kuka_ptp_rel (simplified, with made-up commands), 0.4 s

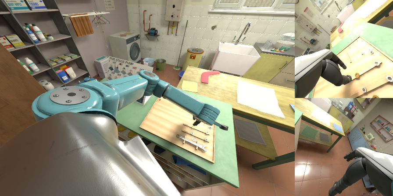R joints 94 102 -81 129 -110 70 -135, 371 -450 1142, 0 0 -100, 97 -24 0, 96, tips 15 -12 123, 21 106 124, 4 106 125. L joints 73 28 -93 97 35 -91 108, 512 150 943, -1 0 -100, -83 -55 1, 14, tips 15 -26 124, 15 -67 126, 6 -43 74. Torso joints 398. Base. Head 53 45. Camera 90 65 1458, 43 57 -70, 80 -60 0

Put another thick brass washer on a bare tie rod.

R: PTP_REL {A1 0.01, A2 -0.02, A3 0.00, A4 -0.11, A5 0.06, A6 -0.02, A7 -0.09}
L: PTP_REL {A1 -1.21, A2 -1.65, A3 -0.89, A4 -2.94, A5 -1.36, A6 2.25, A7 -0.08}
